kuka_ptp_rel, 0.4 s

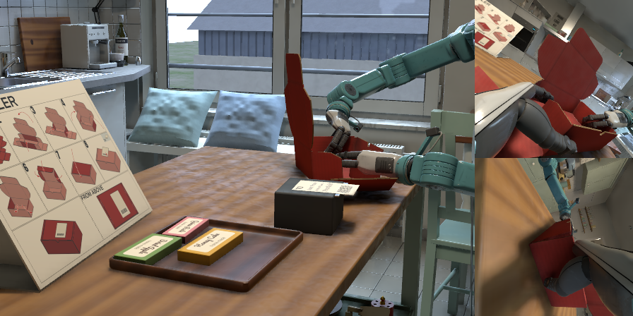R joints 63 51 -74 99 106 -29 -85, 524 -124 872, 51 27 -81, -14 96 23, 6, tips 15 36 123, 20 57 124, 4 58 124. L joints 8 13 -2 105 82 -50 13, 478 92 910, 2 -98 -22, -100 0 -9, 93, tips 17 2 125, 21 -105 124, 4 -107 125. Torso joints 286. Base. Camera 873 1628 1253, -6 -98 -21, -100 7 0

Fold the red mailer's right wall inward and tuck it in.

R: PTP_REL {A1 1.86, A2 1.04, A3 -0.08, A4 2.13, A5 -1.56, A6 -0.64, A7 3.53}
R: GRIP(12.7)
R: SET_thumb({thumb_x -1.1, thumb_y -6.8, thumb_z 1.4})
R: SET_index({index_x 0.1, index_y 4.9, index_z 1.1})
R: SET_middle({middle_x 0.0, middle_y 4.5, middle_z 0.4})
L: PTP_REL {A1 -0.26, A2 0.02, A3 0.07, A4 0.30, A5 0.04, A6 0.02, A7 -0.04}
L: GRIP(90.0)
L: SET_thumb({thumb_x 1.8, thumb_y -6.4, thumb_z 0.2})
